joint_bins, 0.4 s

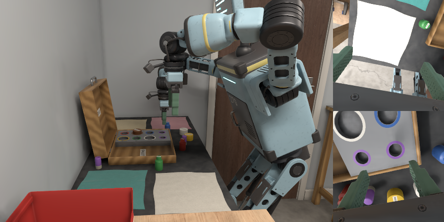R joints 128 40 -115 114 -87 72 -109, 448 -182 915, 0 0 -100, -1 -100 0, 65. L joints -5 136 38 108 128 -78 41, 446 287 1121, 0 0 -100, 0 -100 0, 110. Torso joints 431. Base. Camera 526 1061 1332, -7 -96 -28, -100 7 0

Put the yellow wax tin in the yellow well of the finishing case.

135 136 123 185 113 126 179 157 128 128 128 128 128 128 128 255 128 128 128 128
